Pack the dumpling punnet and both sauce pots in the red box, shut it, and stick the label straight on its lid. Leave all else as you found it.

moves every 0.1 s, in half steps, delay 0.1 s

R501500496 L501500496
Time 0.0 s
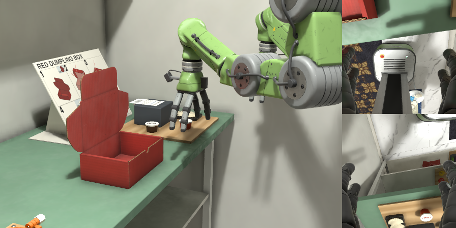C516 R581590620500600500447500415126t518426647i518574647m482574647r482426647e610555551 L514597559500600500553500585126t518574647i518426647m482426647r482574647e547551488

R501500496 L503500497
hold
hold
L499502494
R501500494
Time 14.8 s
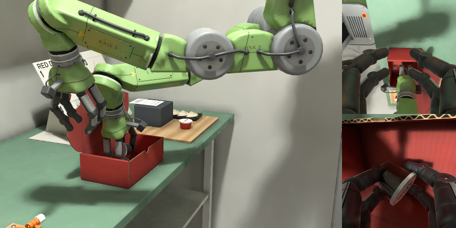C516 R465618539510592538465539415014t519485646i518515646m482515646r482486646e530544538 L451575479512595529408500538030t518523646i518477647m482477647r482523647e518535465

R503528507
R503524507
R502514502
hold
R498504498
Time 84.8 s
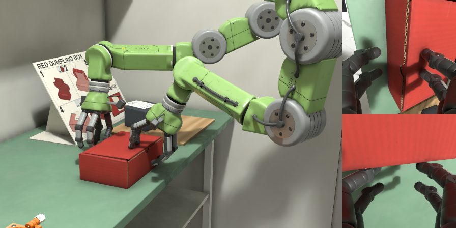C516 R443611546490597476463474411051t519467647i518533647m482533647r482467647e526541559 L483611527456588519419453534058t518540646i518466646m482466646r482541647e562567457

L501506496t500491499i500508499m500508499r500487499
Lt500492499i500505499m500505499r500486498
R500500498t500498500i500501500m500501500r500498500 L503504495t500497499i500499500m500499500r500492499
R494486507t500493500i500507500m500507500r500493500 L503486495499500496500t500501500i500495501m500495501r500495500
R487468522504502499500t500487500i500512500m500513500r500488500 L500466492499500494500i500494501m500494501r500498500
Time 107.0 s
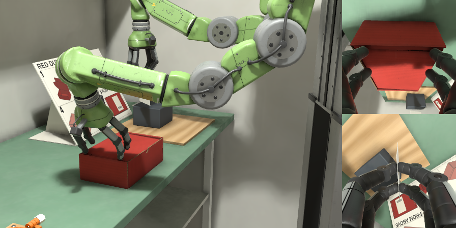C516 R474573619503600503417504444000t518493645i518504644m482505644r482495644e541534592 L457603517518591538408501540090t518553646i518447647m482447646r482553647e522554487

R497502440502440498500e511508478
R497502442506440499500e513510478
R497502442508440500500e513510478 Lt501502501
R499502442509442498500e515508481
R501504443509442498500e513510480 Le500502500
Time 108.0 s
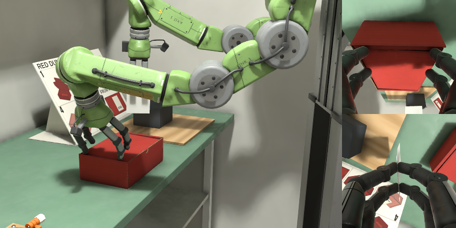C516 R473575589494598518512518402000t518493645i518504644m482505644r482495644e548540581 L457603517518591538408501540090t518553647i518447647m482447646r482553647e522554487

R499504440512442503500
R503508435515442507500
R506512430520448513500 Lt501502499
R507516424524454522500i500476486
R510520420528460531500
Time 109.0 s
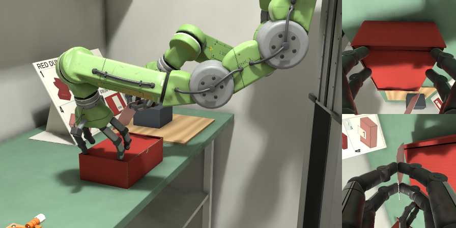C516 R474583549435567537555575462000t518493645i518504644m482505644r482495644e566555582 L457603517518591538408501540091t519554646i518447646m482447646r482553647e522554487

R509524434525474533500
R507518450517480524500 Lt500501501
R504510472509488514500
R502504490503496507500 Li500499501
Lt501500500
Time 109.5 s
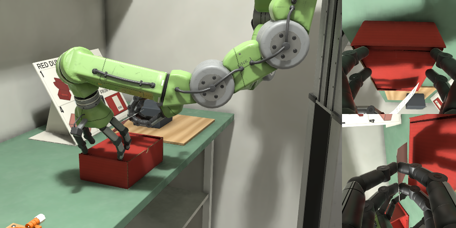C516 R475587538419547535544588482000t518493645i518504644m482505644r482495644e566558582 L457603517517591538408501540090t518554647i518447647m482447646r482553647e522554487

hold
Lt500500499
hold
hold
R502500502
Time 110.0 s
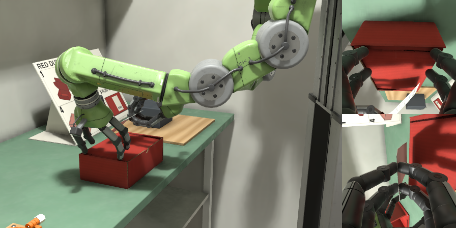C516 R475587538419547535543588481000t518493645i518504644m482505644r482495644e566558582 L457603517518591538408501540090t518553646i518447647m482447646r482553647e522553487

hold
Li500500499
R500500500502500500500
Lt500500501
R500502500500500500500
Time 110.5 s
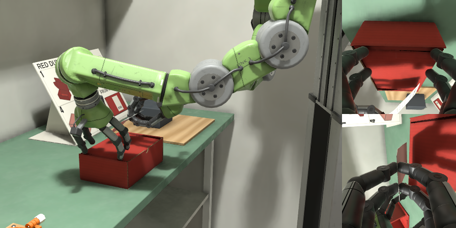C516 R475587538419547535543588482000t518493645i518504644m482505644r482495644e566558582 L457603517518591538408501540091t518554646i518447646m482447646r482553647e522553487

R495514503498502502500
R492526506496502501500 Lt501499501
R499530504494502499500
R508530500495500497500 Li500500501
R515530495495500493500 Lt501499500i500500501
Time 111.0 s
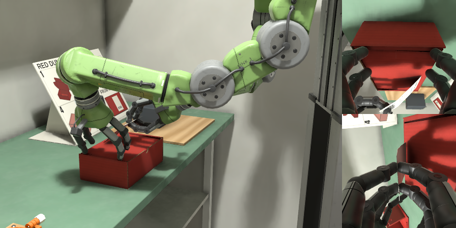C516 R474592539420548535543588478000t518493645i518504644m482505644r482495644e566559582 L457603516517591538408500540091t518553647i518447646m482447646r482553647e522554486

R515530495494500488500
R512528494493500484500
R509530498492500480500
R504530499489500475500
R502526500486500470500t500511494i500483490m500483490r500519489 Lt501499500
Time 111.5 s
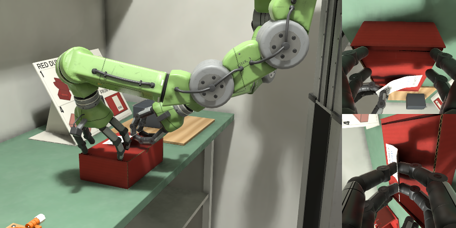C516 R477602538429563531556578473000t518493645i518504644m482505644r482495644e566559582 L457603516517591538409501540091t518553647i518447647m482447646r482553647e522554487

R498512502487500468500t500503499i500495498m500495498r500506498
R495500503487500468500t500499500i500501500m500501500r500499500
R493494505487500468500t500499500i500501500m500501500r500499500
R491496504487500468500t500498500i500501500m500502500r500498500 Li500501500
R491498504487500468500t500498500i500502500m500502500r500498500
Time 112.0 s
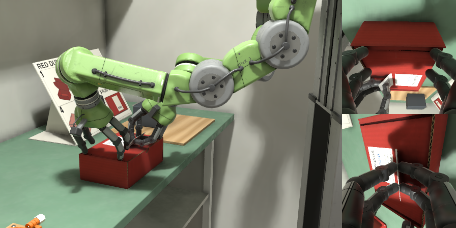C516 R476603538450584522576555464000t518491645i518506645m482506644r482492645e563557578 L457603517518591538409501541091t519553647i518447647m482447646r482553647e522554487

R490500506486500470500t500493500i500509500m500509501r500493500
R488500506488500471500t500487501i500516501m500519502r500484501
R488502506489500469500t500484501i500519501m500527502r500482501
R486504507489500469500i500515501m500527502r500486501 Lt500498500
R486504507487502468500m500520501
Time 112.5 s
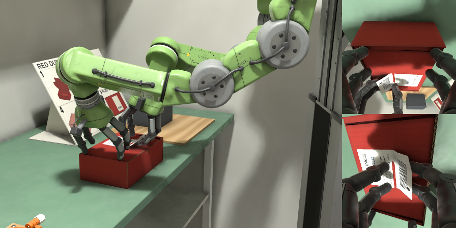C516 R474604539472595512586531460030t518476646i518522646m482524645r482477646e556554575 L457603517518591538409501541091t519553647i518447646m482447646r482553647e522554487

R489504504487502468500i500504501m500514501
R491506502486500470500t500499500m500508501
R492506500488500471500m500504501 Li500502501
R494506501489500475500t500494500i500506500m500502500r500494500
R498504498493500484500t500489500i500513500r500489500
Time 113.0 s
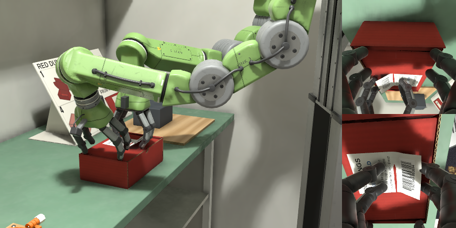C516 R472605540499600501591501458041t518472646i518529647m482540647r482473646e544550571 L457603517518591538408501540090t518553646i518447646m482447646r482553647e522554487

R505506497498500491500t500481501i500520499m500504500r500480501
R510506494t500479501i500522499r500478501 Lt501498500
R513506495t500481500i500524498r500478500
R515508495t500485500i500514499r500482500 Lt501499500
R513508499i500499500r500486500
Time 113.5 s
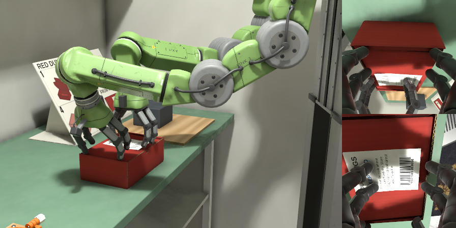C516 R473605539504600498591496458082t519452646i518550646m482544646r482456645e541549571 L457603516518591538408501540089t519552646i518447647m482447646r482553647e522553487

R511508498t500505501i500492501m500495500r500503501
R509508498t500515500i500484500m500487499r500515500 Lt500500501
R508508500t500522499i500477498m500478497r500527498
Rt500520498i500477497m500478496r500529497 Li500501500
Rt500512499i500487498m500491499r500512499 Lt499501500
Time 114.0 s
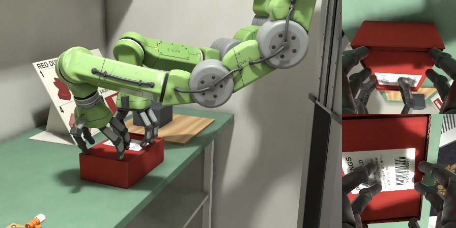C516 R475605538504600498591496458054t519462646i518532645m482529645r482469645e542549571 L457603516518591538408501540089t519551647i518447647m482447646r482553647e522553487

Rt500489501i500515501m500519502r500482502
Rt500482502r500478503 Lt499502500
Rt500480502i500517502
Rt500485501r500487501
Rr500490500
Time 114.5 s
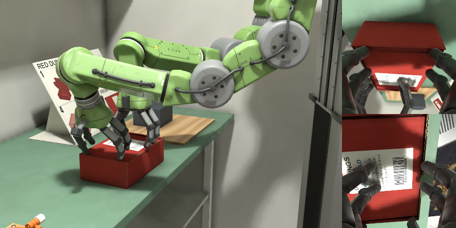C516 R475605538504600498591495458072t519454647i518543646m482543646r482460646e542549571 L457603516518591538408501540089t518553647i518448647m482447646r482553647e522554486

R488508509t500493499i500501500r500491500 Lt500501500
R469508518r500492500
R458508521t500498499 Li500499500
R458508521t500503500r500493501
R481510512t500505500r500492501
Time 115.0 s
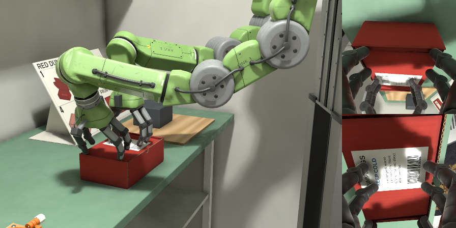C516 R469605540504600498591495458079t519448646i518544647m482544646r482458646e538548570 L457603516518591538408501540089t518552647i518448647m482447646r482553647e522554486

R516510500t500506501
R542510489t500505500r500490501
R553510485r500495501 Lt501503499
R555508482t500502500r500503501
R556508480r500509502
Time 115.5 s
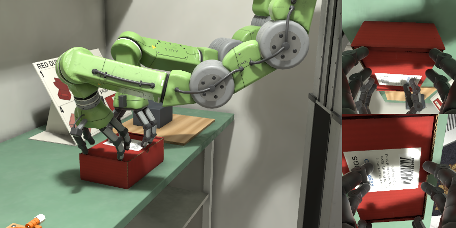C516 R474605539503600498591496458072t519455646i518544647m482544646r482443646e541549571 L457603516518591538408501540090t519553646i518447646m482447646r482553647e522554486

R554508480r500511502 Lt500501500
R554506480r500513502 Li500500501
R551506483r500514501
R544508486r500513500
R533508491r500511500
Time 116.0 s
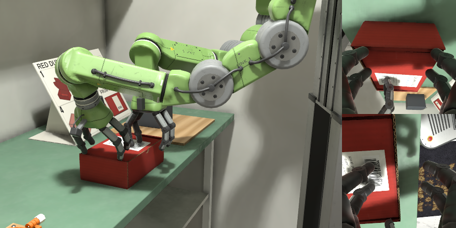C516 R486605533503600498591496458071t519456647i518544647m482544646r482453647e550551573 L457603516518591538408502540091t519554646i518447647m482447646r482553647e522553487

R517506496 Lt499500501
hold
Rr500505500
Rr500504500 Lt500499500
R505490503t500494500i500506500m500506500r500497500 L506494501t500499500
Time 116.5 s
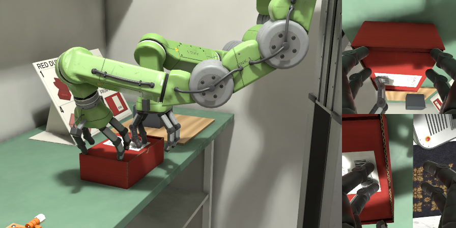C516 R489605532504600498591496458072t519456647i518544647m482544646r482459647e552552573 L457603516518591538408501540091t518554647i518447647m482447646r482553647e522553487

R505468505t500489500i500512500m500511500r500488500 L504474499
R509448514501500504500t500484500i500516500m500516500r500480500 L506454483499500504500
R517442533504500509500t500486500i500515500m500515500r500481500 L507446461498498510500
R530446558509498516500t500490500 L510450439494496515500
R540452583511498523500 L511452418491494521500
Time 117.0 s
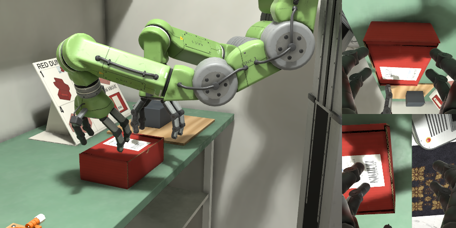C516 R491595537500600500591500458105t519439647i518560647m482560647r482441647e555548575 L457595511513592537408497539090t518553647i518447647m482447646r482553647e524552485

R544460594513498525500m500501500 L512456412491494521500
R541464591513498524500t500501500 L511462418492496519500
R532472573512498519500t500501500 L507472436493496515500
R523482552509498514500 L504480454496496509500
R513490532506500508500 L502490474497498505500
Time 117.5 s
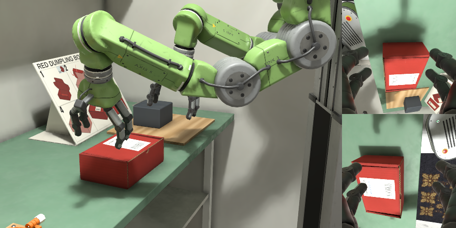C516 R500585558480598508589522461110t519437647i518563647m482563647r482438647e576546587 L459585491496595531408484535090t518553647i518447647m482447646r482553647e533551480

R505496515503500503500 L501496488
R501498504
L502498500
hold
hold
